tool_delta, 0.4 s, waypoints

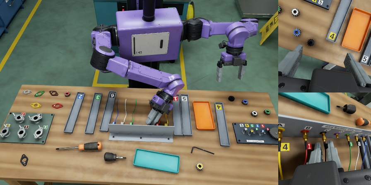R 49 911 556, -51 59 -62, -77 -64 3, 15. L 420 796 729, 4 93 -37, -99 0 -12, 94. Base. Camera 950, 0 78 63, 100 0 0

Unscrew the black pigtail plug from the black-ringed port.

R509501508571500559500 L500500500500500500500 B500500500
